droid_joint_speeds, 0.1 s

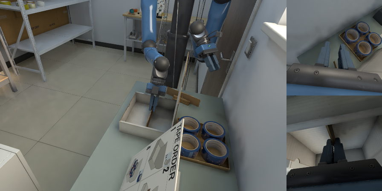R joints -24 19 84 -12 -76 24, 624 -24 50, 50 0 -87, 0 100 0, 8. L joints -23 0 139 -48 -107 -140, 450 230 242, 54 54 -64, 71 -70 0, 24. Torso joints 721. Base. Camera 1283 68 607, -79 -17 -59, -26 96 7

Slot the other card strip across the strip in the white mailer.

[-0.01, 0.03, 0.18, 0.01, -0.21, -0.04, 0.91, 0.00, 0.00, 0.00, 0.00, 0.00, 0.00, 0.74, 0.000, 0.000, 0.000, 0.00]
